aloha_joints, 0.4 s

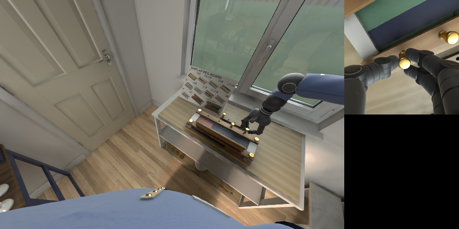R joints 103 58 -119 116 -71 -1 109, 651 -382 866, 0 1 -100, 81 59 1, 8, tips 0 -15 176, 15 15 178, -15 15 177. Torso joints 703. Base. Camera 132 11 1515, 63 15 -76, 23 -97 -1
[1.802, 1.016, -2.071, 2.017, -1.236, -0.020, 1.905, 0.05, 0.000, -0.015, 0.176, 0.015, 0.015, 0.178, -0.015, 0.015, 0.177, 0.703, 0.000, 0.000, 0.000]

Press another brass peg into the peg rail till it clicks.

[1.787, 1.036, -2.067, 2.019, -1.206, -0.031, 1.887, 0.00, 0.000, 0.005, 0.166, 0.015, -0.004, 0.170, -0.015, -0.001, 0.170, 0.703, 0.000, 0.000, 0.001]
